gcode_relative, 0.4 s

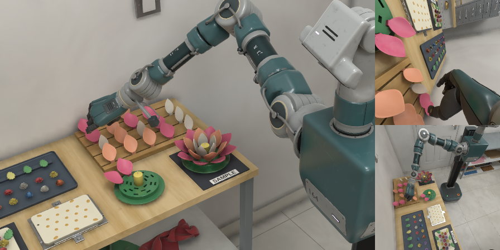R 394 -692 96, 15 -63 -76, 98 21 2, 34, tips 15 13 125, 15 80 126, 7 44 74, -10 40 66, -21 39 59. Base. Camera 659 681 1035, -30 -76 -57, -91 40 -5

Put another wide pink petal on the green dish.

G91 G1 X17.6 Y-79.7 Z-2.0 A5.5 B0.7 C-1.9 S34.5
